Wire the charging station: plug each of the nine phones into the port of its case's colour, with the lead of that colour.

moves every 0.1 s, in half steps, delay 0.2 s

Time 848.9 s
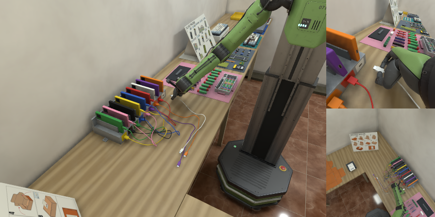C539 R510688512461591514541503591005t519532607i518559608m507546562r490543555e575622521

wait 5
Re500492496
R501498502498502501500e500486494
Re500484494
hold
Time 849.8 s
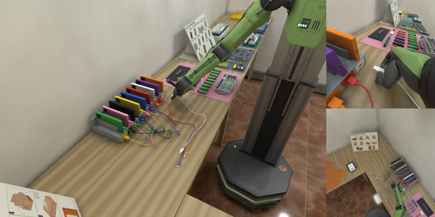C539 R510688512461591514542504591005t519532607i518559608m507546562r490543555e575621520

hold
hold
hold
hold
hold
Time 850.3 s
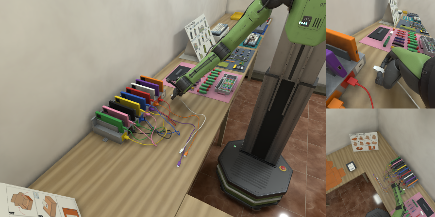C539 R510688512461591514542504591005t519532607i518559608m507546562r490543555e575620520

R500496500
R500486500e500486500
R500476500t500509496i502491495m500499501r500500501e499474498
R502470499e499468498
R502480499e500480500
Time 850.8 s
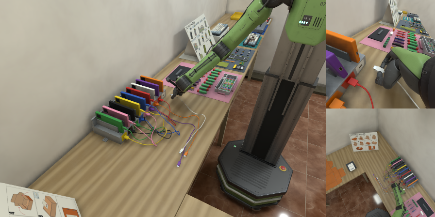C539 R510686512461591514542504591005t519532607i518559608m507545562r490543555e575617520

hold
hold
hold
hold
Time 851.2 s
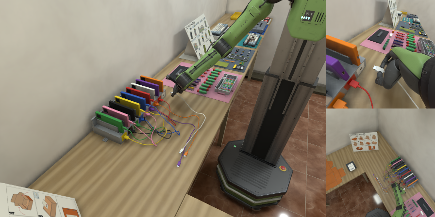C539 R510683512461591514542504591004t519532607i519559608m507545563r490543556e575615520

hold
hold
R498502501
R492508501499500498500
R484516504
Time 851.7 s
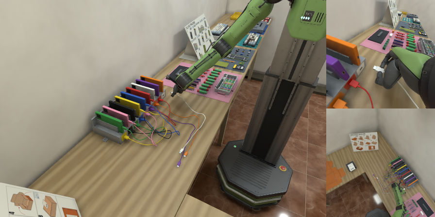C539 R510683512461591514542504591004t519532607i519559608m507545563r490543556e575615520

R478524504497500497500
R475528508497500497500
R473524509495500498500t499510495
R474518510t500512494i502489493
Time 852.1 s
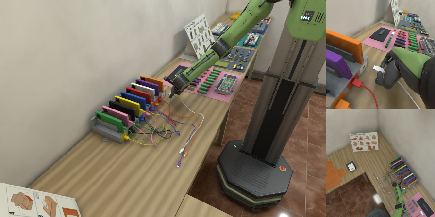C539 R506688513463592512542505591004t519532607i519559608m507545563r490543556e572613515

R478512509497500499500t500511495i502490494
R482508509t500509496i501491495
R486502508
R488500507500500500500
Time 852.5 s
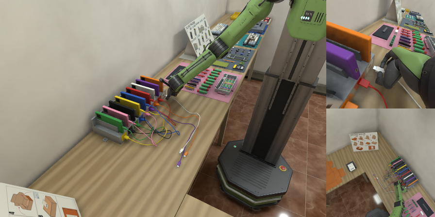C539 R501691515463593510542507590004t518533607i520559608m507545563r490543556e568611511

R491500506
R493500503500500500500
R494498502
R496498501500500500500
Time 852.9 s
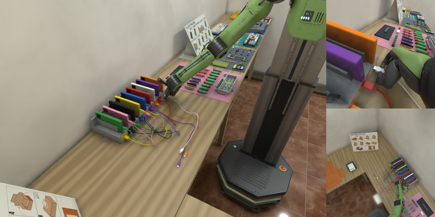C539 R499691516464593510542507590004t518532607i518559608m507545563r490543556e566610510

R497498503
Rt501511495i502489494
Rt502513494i503488493
R496500501t503514492i503486491
